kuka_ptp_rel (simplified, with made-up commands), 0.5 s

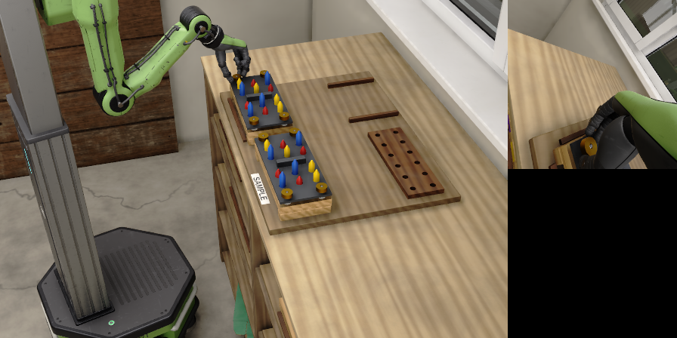R joints -5 -2 132 -88 -27, 423 -157 92, 9 -23 -97, 94 35 0, 27, tips 15 25 124, 23 68 125, 6 67 125, -10 40 66. Torso joints 834. Base. Camera -298 -1726 1060, 35 72 -60, 89 -46 -4

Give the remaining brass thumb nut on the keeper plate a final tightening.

PTP_REL {A1 -0.04, A2 -0.03, A3 0.07, A4 -0.01, A5 -0.03}
GRIP(2.6)
SET_thumb({thumb_x 1.8, thumb_y 23.9, thumb_z -6.7})
SET_index({index_x -1.7, index_y -12.6, index_z -3.5})
SET_middle({middle_x 0.0, middle_y -13.6, middle_z -5.2})
SET_ring({ring_x 0.0, ring_y 0.0, ring_z -3.1})
